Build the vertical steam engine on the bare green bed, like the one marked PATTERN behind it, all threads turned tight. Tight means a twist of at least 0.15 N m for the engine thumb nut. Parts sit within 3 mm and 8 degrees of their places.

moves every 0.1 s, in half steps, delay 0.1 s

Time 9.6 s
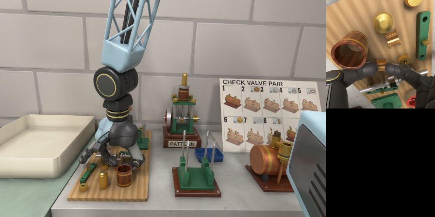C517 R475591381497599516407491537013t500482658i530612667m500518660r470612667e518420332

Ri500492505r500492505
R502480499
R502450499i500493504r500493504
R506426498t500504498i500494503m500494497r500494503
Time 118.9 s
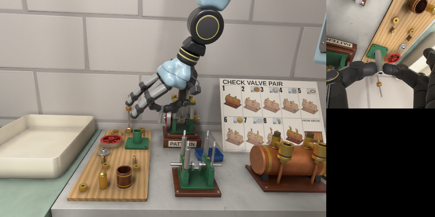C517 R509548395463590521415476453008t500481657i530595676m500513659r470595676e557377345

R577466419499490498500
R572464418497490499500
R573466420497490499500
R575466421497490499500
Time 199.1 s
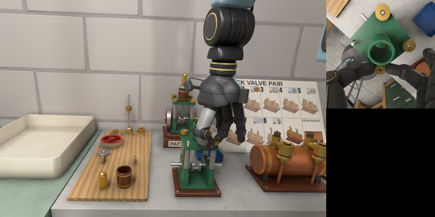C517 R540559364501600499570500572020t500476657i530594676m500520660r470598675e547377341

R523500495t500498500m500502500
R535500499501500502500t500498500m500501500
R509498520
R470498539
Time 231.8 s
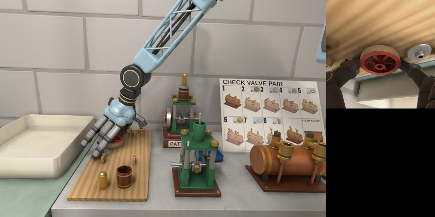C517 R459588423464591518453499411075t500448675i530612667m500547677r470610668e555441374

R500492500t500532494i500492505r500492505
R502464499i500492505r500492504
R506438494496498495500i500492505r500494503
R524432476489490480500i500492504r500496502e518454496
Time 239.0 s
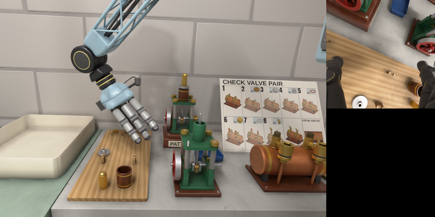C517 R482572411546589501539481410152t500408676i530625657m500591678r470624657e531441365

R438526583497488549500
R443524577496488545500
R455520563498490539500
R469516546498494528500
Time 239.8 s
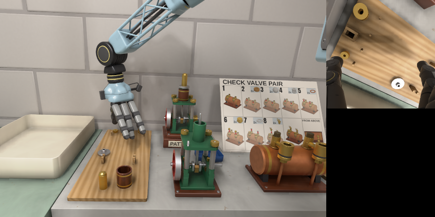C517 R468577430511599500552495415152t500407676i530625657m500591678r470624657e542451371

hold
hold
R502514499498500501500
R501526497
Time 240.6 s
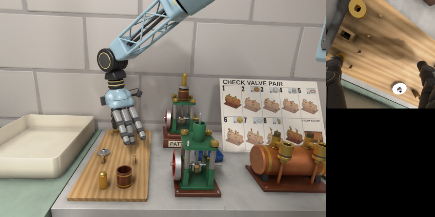C517 R468584430510599500552494415152t500407676i530625657m500591678r470624657e541456370

hold
hold
R501500497500502500500
hold
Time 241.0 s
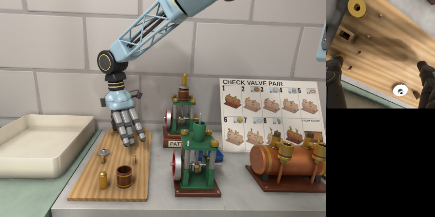C517 R468585430510599500552495414152t500407676i530625657m500591678r470624657e541457370

hold
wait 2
R502502499
R504504492
R508504485
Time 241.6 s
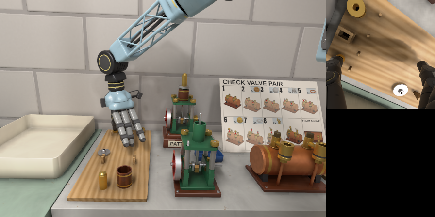C517 R468585430510600500551495414152t500407676i530625657m500591678r470624657e541456371

R512502479t500501501
R514502477
R512502479t500503502
R510502480t500504502
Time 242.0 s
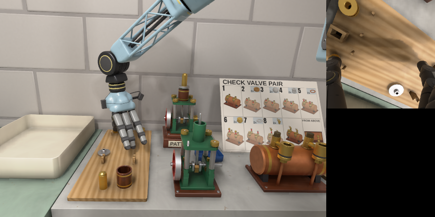C517 R470585426510600500551495414152t500406675i530625657m500591678r470624657e544452371

R510502480t500502500
R510502480
R510502480t500499499
R513502481
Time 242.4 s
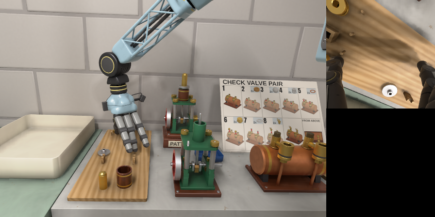C517 R472586422510599500551495414152t500409676i530625657m500591678r470624657e545449372

R515504482
R518504486
R521506487
R520504491
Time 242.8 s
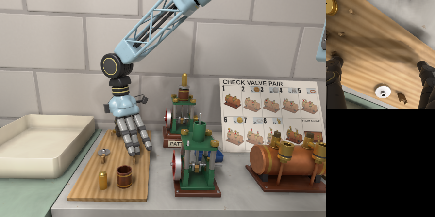C517 R475587418510599500551495414152t500408676i530625657m500591678r470624657e548447373

R521504493
R521504493
R523504493
R521504493
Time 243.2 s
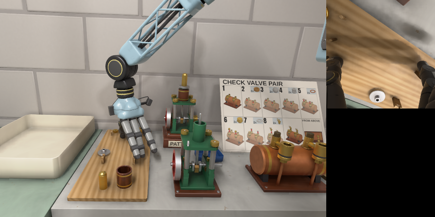C517 R479588417510599500551495414152t500407676i530625657m500591678r470624657e551444373

R515504493
hold
Rt500501501
hold
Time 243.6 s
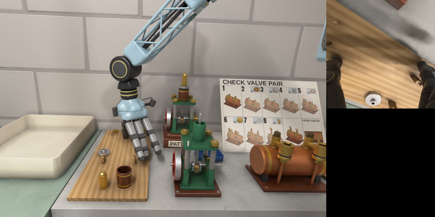C517 R482588416510600500551495414152t500406675i530625657m500591678r470624657e552443374

R500500500500500500500t500502501
hold
R500498500497500499500t500502501
Rt500502501
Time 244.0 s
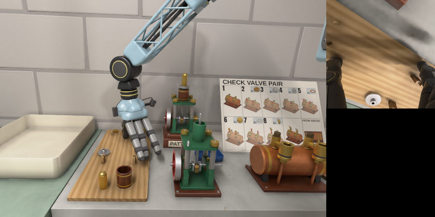C517 R482588416509600501551496414152t500406675i530625657m500591678r470624657e552443374

hold
Rt500502501
R500496500
R502482499
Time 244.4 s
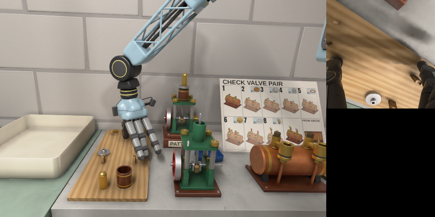C517 R482588416510600500551495414152t500407676i530625657m500591678r470624657e552443374

R502470499t500502501
R500474500t500501500
Rt500499499
hold
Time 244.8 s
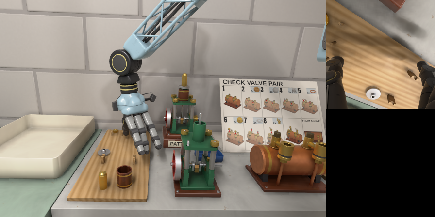C517 R482583416510599500551495414152t500409676i530625657m500591678r470624657e553440373

R500500500
Rt500499500
hold
hold
hold
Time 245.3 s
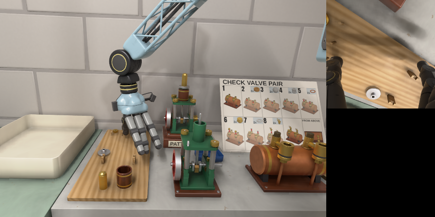C517 R482583416510599500551494414152t500407676i530625657m500591678r470624657e553440373

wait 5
R498476492500514500500t500502500m500498500
R495454485501530497500t500506500m500494500
R492460475501546497500t500508500m500492500
R492484467501558497500t500510500m500491500
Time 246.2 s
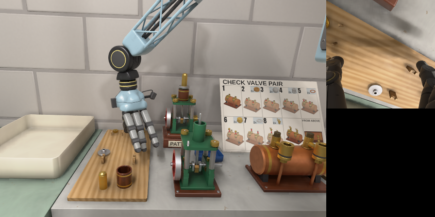C517 R481577414511599499539495408151t500411676i530625657m500586678r470624657e552434372

R492500469499564496500t500510500m500490500
R492498469499564496500t500509500m500490500
R492498467499564496500t500507499m500490499
R490498470499564498500t500506499m500490499
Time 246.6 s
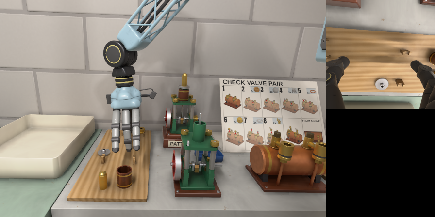C517 R479577407511599494493495400127t500423677i530625657m500573678r470624657e547431370

R491498473499564498500t500506499m500489500
R492498475499562496500t500507500m500489501e492492494
R490498476499562496500t500508500m500489501
R491500478497564497500t500509500m500489500
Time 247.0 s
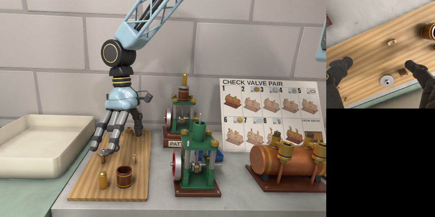C517 R477576401510599489449495414106t500430676i530625657m500560678r470624657e544429368

R491498480497564499500t500509500m500489500
R492498482497564499500t500509500m500489500
R493498483497562499500t500509500m500489500
R491498486497562499500t500509500m500488500
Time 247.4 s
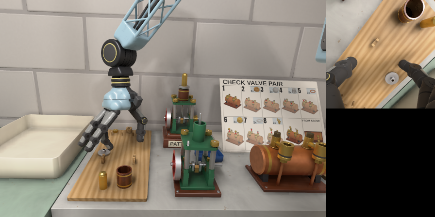C517 R475576397505599484415495447083t500440676i530625657m500546678r470624657e543426367

R493498490497564499500t500509500m500488500
R493498492496564499500t500509500m500488500
R492498496496562501500t500510500m500489500
R492498501496562501500t500511500m500494500
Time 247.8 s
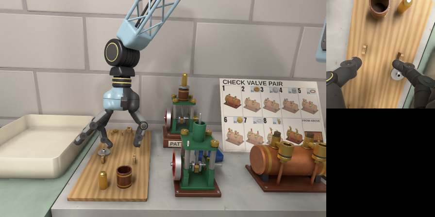C517 R473576395498598481401496490058t500450676i530625657m500532678r470624657e542423366

R490498501496564501500t500512500m500494500
R492500502496564501500t500512500
R493500504498564501500t500512500
R492498509498562501500
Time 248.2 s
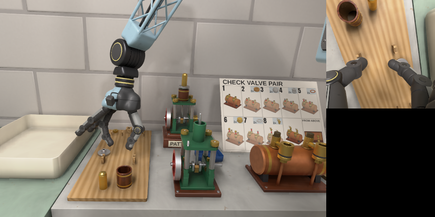C517 R471576395489598482407496537038t500463676i530625657m500525678r470624657e541420365

R490496514497562503500t500507498i500498502m500489496r500498502
R491498518497564503500t500502500i500500499m500500499r500501500
R492500521497564503500t500504500i500500499m500503500
R490498522499562503500t500506499i500499501m500495499r500498501
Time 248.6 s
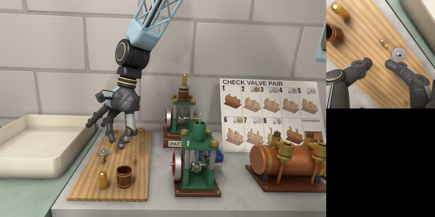C517 R469576399480597487434496575027t500470676i530623658m500521677r470625657e540418363

R489498525499562503500t500513496i500496504m500481493r500493506
R490498526499564503500t500500501i500501500m500502501r500501499
R491498530499564504500t500497501m500510503
R490498533501564504500t500495502
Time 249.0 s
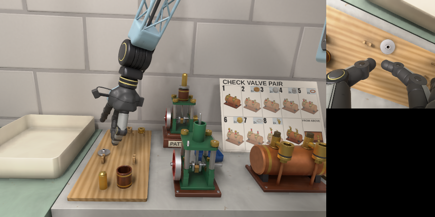C517 R466576405475597496474497597015t500477675i530623658m500515676r470622659e535416360

R491498537501562502500
R488498540501562502500
R487498544501564504500
R487500546503564503500
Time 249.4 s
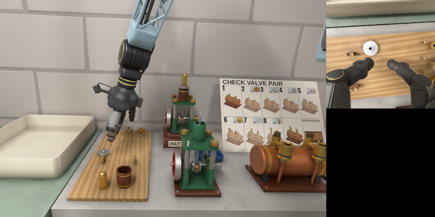C517 R464575413474596508520497598027t500474676i530624657m500524678r470625657e526415355

R487498546503564503500
R486498547503564503500
R487498550503564501500
R487500552503562501500
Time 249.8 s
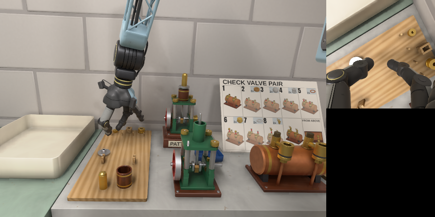C517 R461575423478596520563498578027t500474676i530624657m500524678r470625657e512419346

R486500555504562501500
R487500557504564501500
R485498557504564501500
R484498560506564500500
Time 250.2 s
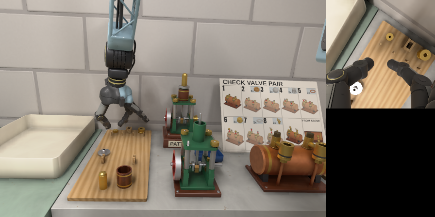C517 R459575435489595529591498541027t500474676i530624657m500524678r470625657e497431336

R485502557506562498500
R486510553504558499500
R489526537504540501500
R497540522504522501500
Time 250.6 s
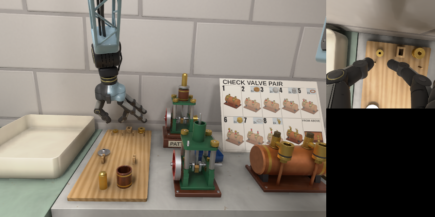C517 R456576447503594533600497499027t500474676i530624657m500524678r470625657e490452332

R501530508503510501500
hold
hold
hold
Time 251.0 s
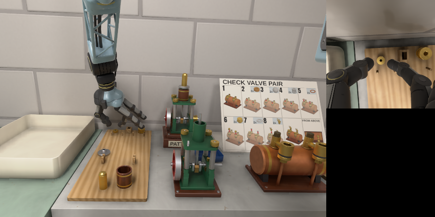C517 R456581449505594534600498493027t500474676i530624657m500524678r470625657e490457333

hold
hold
R501498502
hold
hold
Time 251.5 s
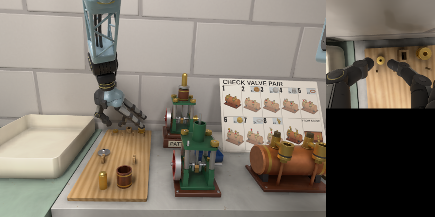C517 R456581449504594534600498493027t500474676i530624657m500524678r470625657e490457333

hold
R503516501
R505534503
R505538503
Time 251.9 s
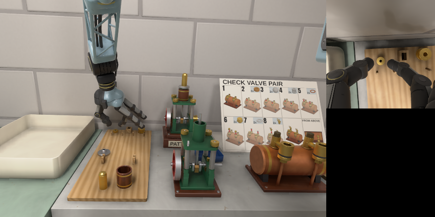C517 R456583449505594534600498493027t500474676i530624657m500524678r470625657e491460334

R501528502
R499512498
hold
hold
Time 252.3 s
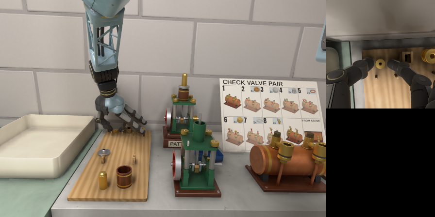C517 R456588449504594534600498493027t500474676i530624657m500524678r470625657e492463334

R502504499499500498500t500501500m500499500
Rt500504500m500496500
hold
R502504499t500505500m500496500
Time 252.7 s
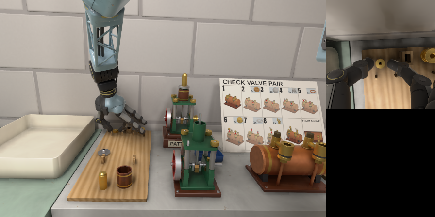C517 R456588449505594534600498493024t500475676i530624657m500522678r470625657e492463334

Rt500505500m500496500
Rt500505500m500495500
Rt500501500m500499500
Rt500503499i500499501m500495498r500497502
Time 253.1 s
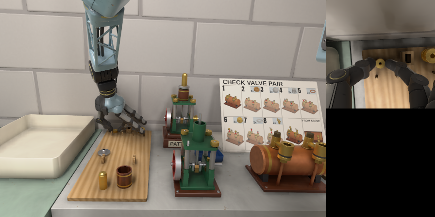C517 R456588449504594534600498493018t500478676i530624657m500519678r470625657e492463334

Rt500505498i500494505m500493497r500493506
Ri500492507r500493506
Rt500506498i500492506m500493498r500492506
Ri500492506r500492506
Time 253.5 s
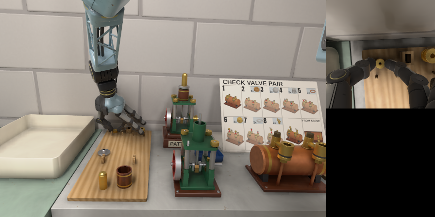C517 R456588450505594534600498493017t500478676i530619662m500518678r470618662e492463334

Ri500493505r500492505
R502502499i500492505r500492505
R502496499i500493504r500492505
R502490499i500494503r500493504
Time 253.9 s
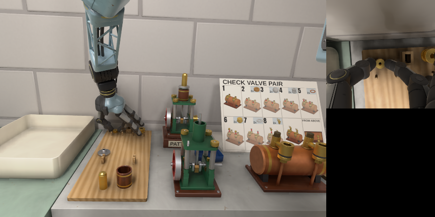C517 R456588450505594534600498493016t500478676i530609669m500518678r470608669e492463334

Ri500494503r500494504
Ri500494503r500495503
hold
Rm500495498
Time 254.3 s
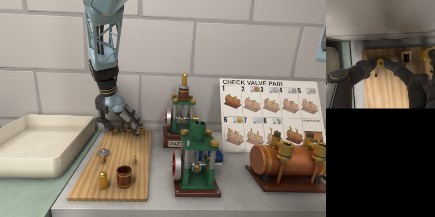C517 R456587450505594534600497493010t500482675i530601673m500514677r470601673e492462334

hold
Rt500501500i500502499m500498499r500502499
R499500498i500505497m500499500r500505497
Ri500507496r500507496
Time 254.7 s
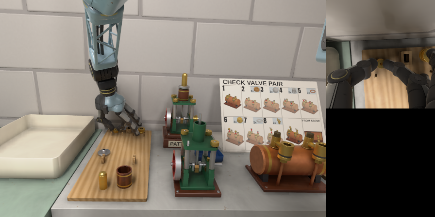C517 R456587449505594534600497493009t500482675i530601673m500515677r470601673e491462334

Ri500507496r500506496
Rm500498499r500505497
Ri500503498
Ri500502499r500502499
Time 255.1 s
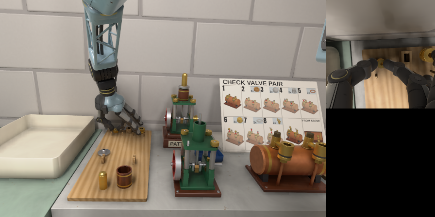C517 R456587449505594534600497493010t500482675i530608669m500515677r470608669e491462334

R500502500
R500508500
R502510499r500501500
R501510497m500498500
